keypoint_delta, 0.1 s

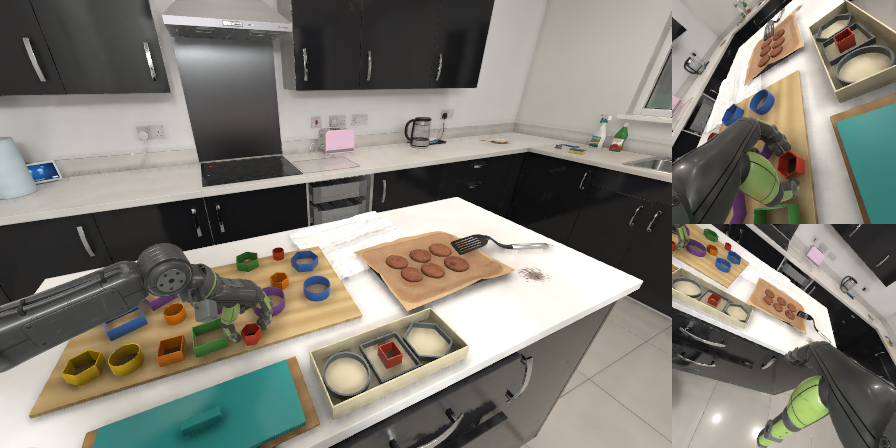R 419 244 154, 0 100 0, -16 0 99, 96, tips 15 -12 123, 21 106 124, 4 106 125, -13 107 122, -28 104 102. L -176 456 416, 0 100 0, -74 0 -68, 39, tips 15 -20 124, 24 -74 125, 7 -74 125, -10 -40 66, -21 -39 60. Base. Camera 1442, 0 46 89, 100 0 0

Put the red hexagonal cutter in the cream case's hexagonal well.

R500500500500500500500500500t500500500 L499504500505500505497500497t500495499i500503499m500504499r500500500l500500500 B500500500
